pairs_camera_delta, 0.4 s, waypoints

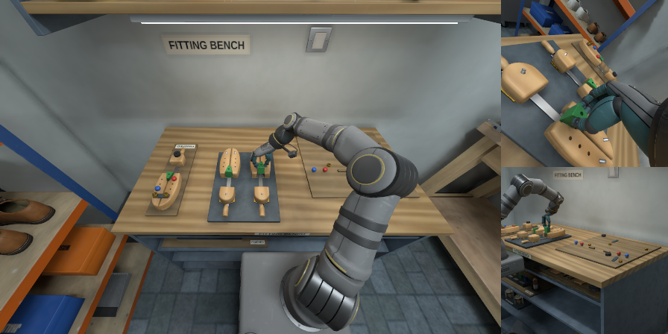R 43 -8 711, -1 65 76, -100 1 -2, 17, tips 12 24 104, 18 55 105, 3 51 105. Base. Head 0 49. Camera 622, 0 -65 -76

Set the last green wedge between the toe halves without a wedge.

position x=+0 y=+3 z=+5 rotation rx=+0.0 ry=-0.1 rz=-0.2 grip=-15 thumb thumb_x=+2 thumb_y=+12 thumb_z=-3 index index_x=+0 index_y=-10 index_z=-3 middle middle_x=+0 middle_y=-3 middle_z=-1
